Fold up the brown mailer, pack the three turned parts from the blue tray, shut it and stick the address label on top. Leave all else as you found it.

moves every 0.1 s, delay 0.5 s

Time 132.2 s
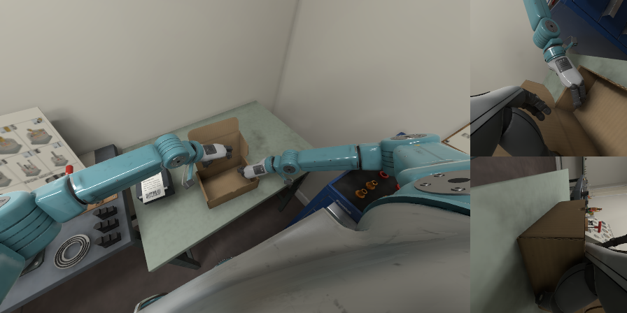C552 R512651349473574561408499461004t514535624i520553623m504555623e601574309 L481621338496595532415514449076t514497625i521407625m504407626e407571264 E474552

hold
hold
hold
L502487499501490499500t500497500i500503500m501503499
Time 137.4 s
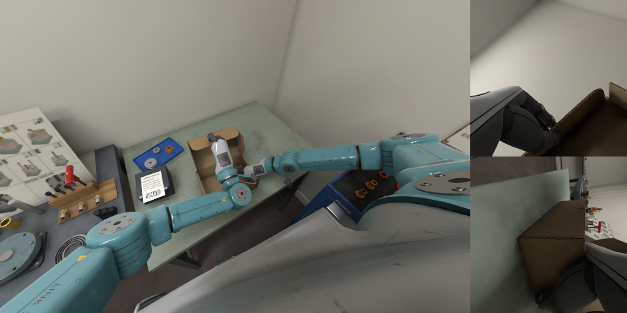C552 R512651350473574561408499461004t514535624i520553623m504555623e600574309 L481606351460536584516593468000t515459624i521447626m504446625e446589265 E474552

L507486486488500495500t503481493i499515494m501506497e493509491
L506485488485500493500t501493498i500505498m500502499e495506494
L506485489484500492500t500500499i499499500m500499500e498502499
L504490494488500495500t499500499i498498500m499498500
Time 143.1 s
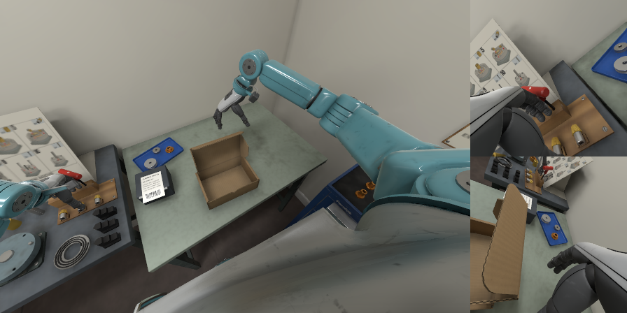C552 R498602369521598496404522516096t515490624i521603625m504603625e568564329 L372623304500600500565500424071t515496625i521410626m504410625e384582213 E474552

L500500499
hold
hold
hold
hold
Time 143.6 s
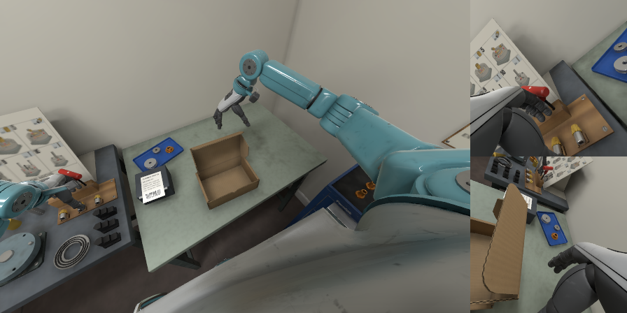C552 R498602369521598496404521516096t515490624i521604625m504603625e569564329 L372623304500600500565500424071t515496625i521410626m504410625e384582212 E474552

B500501498
B500502495
B501503492
B501504489
B501505487
Lm501499500 B501506486
B501507485
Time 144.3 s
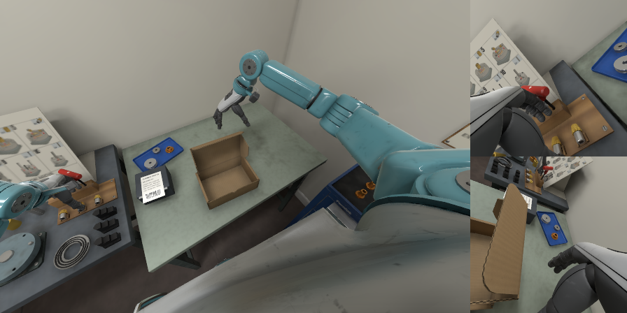C552 R498602369521598496404521516096t515490624i521604625m504603625e569564329 L372623304500600500565500424071t515496625i521410626m504410625e383582212 E474552

B501507483
Li502494499m503493499 B502506482
Li503492499m506490499 B502506482
R499504506 Li505489499m507487499 B502506482
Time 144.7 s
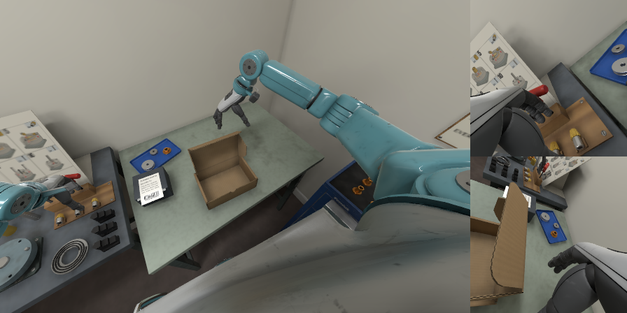C552 R498602369521598497404521516096t515490624i521604625m504603625e568564330 L372623303499600501567501426067t515496625i520413626m502414626e383582212 E474552

L499502506498501500500t500498500i505491499m508489499 B500500500
Li506491498m509488498
Lt500498500i505493498m508490498
Lm507491498
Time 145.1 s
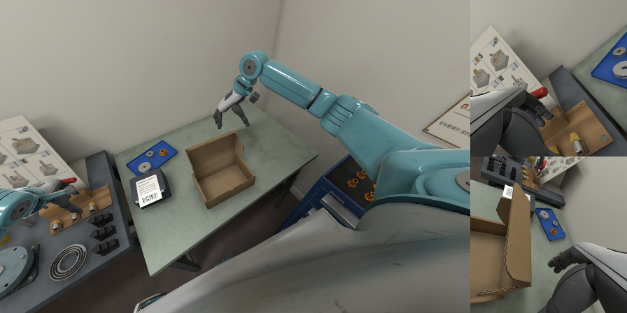C551 R498601369521598497404521516096t515490624i521604625m504603625e568564332 L371623301498600504570504429063t515496625i518418626m499419626e383583210 E474552

hold
Lm506492499
Li501494499
Li500494499
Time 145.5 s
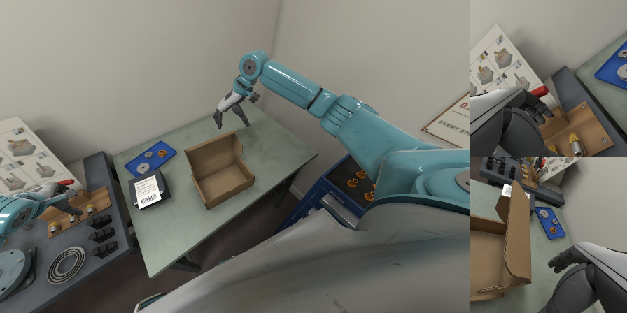C552 R498602369521598497404521516096t515490624i521604625m504603625e568564330 L371623299497600506573506432065t515494625i522414625m503414625e384583207 E474552

hold
Li499494499
L499501503500500500500
Lm506492500
Li499496500m504494500
L500499504m503496500
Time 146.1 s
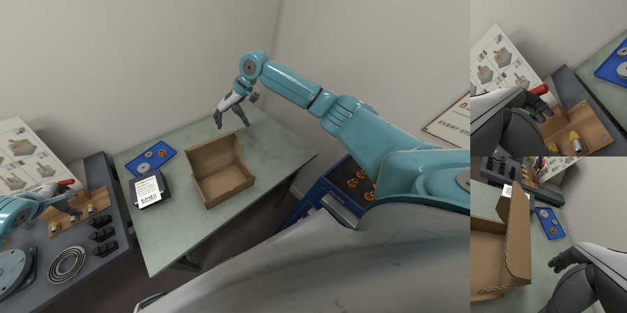C552 R498602369521598497404521516096t515490624i521604625m504603625e568564330 L371623299497600505572505431066t515494625i523413625m504413625e383583207 E474552

Li499499501m503498500
Li500501501
Li500502500m502499499
Li500504500m502500499
